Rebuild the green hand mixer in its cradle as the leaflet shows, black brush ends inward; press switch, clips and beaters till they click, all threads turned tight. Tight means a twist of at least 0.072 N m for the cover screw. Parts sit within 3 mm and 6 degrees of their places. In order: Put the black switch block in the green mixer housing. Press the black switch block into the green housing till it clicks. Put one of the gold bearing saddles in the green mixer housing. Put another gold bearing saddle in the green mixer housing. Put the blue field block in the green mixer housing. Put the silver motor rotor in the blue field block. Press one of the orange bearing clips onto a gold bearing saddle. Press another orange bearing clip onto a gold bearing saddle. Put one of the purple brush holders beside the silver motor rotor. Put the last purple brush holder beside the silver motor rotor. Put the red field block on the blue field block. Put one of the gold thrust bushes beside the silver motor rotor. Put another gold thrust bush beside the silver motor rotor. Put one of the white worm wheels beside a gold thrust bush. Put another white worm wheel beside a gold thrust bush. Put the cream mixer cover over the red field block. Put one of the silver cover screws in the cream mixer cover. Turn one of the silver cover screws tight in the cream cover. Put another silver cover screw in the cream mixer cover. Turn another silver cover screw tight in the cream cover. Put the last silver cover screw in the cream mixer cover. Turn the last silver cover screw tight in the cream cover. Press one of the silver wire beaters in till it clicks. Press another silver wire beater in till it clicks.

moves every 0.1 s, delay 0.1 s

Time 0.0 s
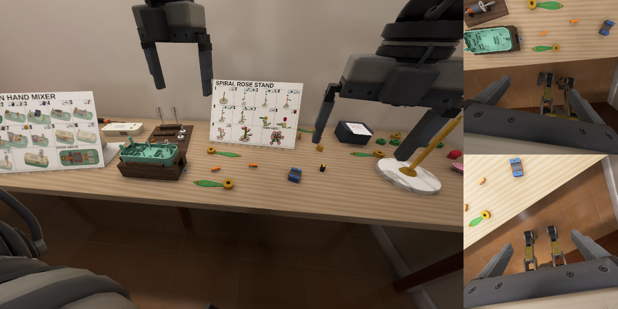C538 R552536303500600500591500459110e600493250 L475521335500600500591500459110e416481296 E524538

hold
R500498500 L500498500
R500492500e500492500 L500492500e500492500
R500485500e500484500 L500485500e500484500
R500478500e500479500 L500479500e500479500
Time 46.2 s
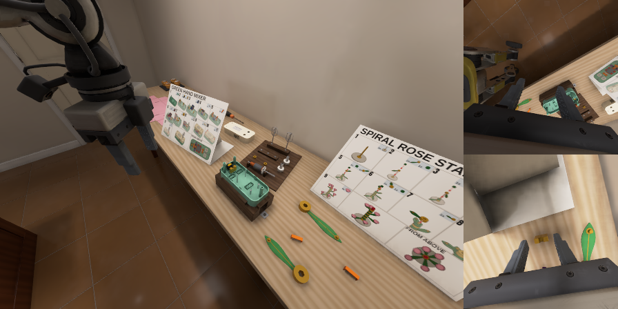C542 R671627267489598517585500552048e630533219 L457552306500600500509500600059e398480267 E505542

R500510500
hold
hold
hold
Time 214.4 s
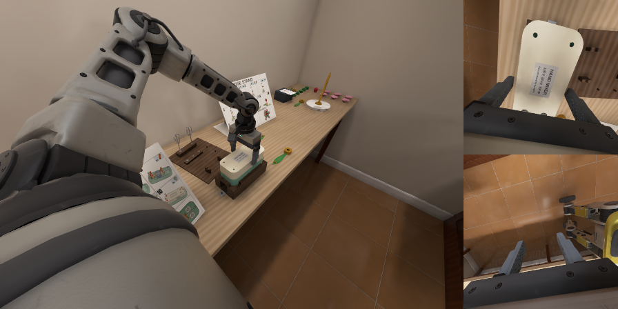C542 R587552244500600500429500430060e614518181 L512602363500600500429500570098e455507341 E545542

L472473506500480500460
L451494512500466501460e456504490
L440507514500458500463
L439509514500457500500
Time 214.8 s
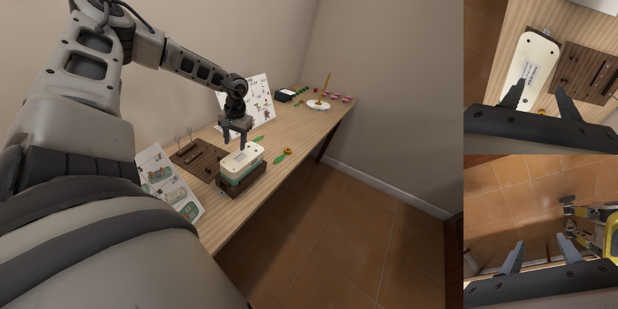C542 R587552244500600500429500430060e614518181 L500591366500600501412500547053e442504337 E545542

L449507511499464500500
L462506509499472500500
L478504505500483501500
L491502502
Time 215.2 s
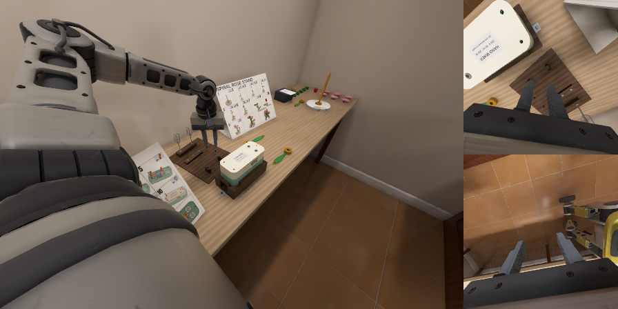C542 R587552244500600500429500430060e614518181 L479594371501600500400501495026e424512331 E545542

hold
hold
hold
B507500500
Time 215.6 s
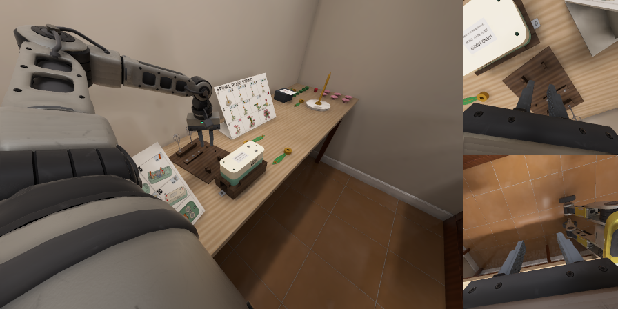C542 R587552244500600500429500430060e614518181 L476594371500600500401500490026e423513331 E545542

B518500500
B526500501
B522500501
hold
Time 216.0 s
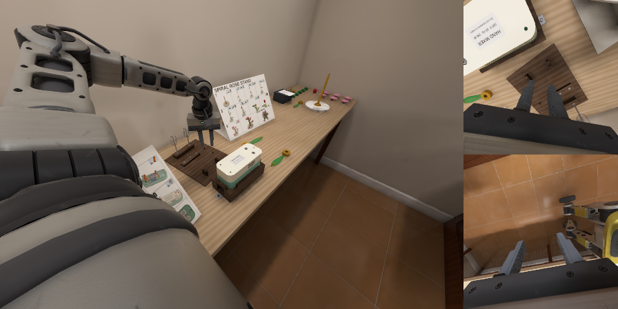C542 R587552244500600500429500430060e614518181 L476594371500600500401500490026e423513331 E545542

hold
hold
hold
hold
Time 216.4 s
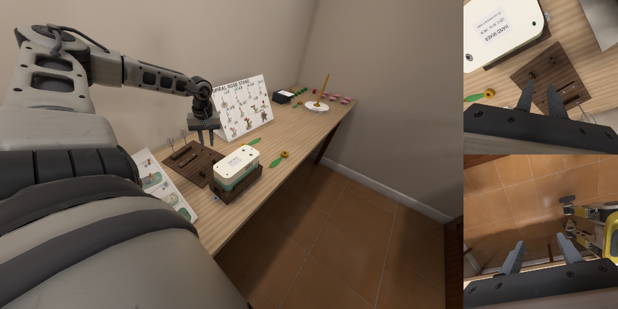C542 R587552244500600500429500430060e615518181 L476594372500600500401500490026e423513331 E545542

hold
hold
hold
L488506503500491500500
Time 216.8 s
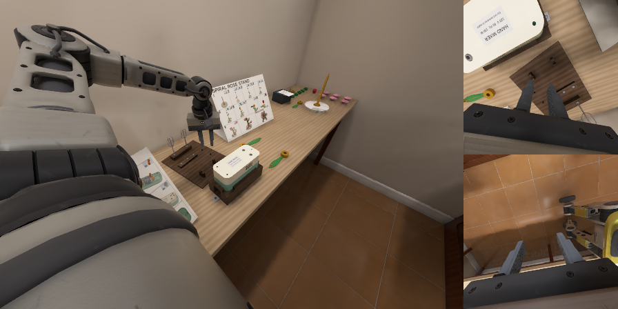C542 R587552244500600500429500430060e614518181 L476594371500600500401500490026e423513331 E545542

L474512506500482500500
L465517508500475500500e482516490
L461519509500472500500e488503491
L456521510500468500500e493493493
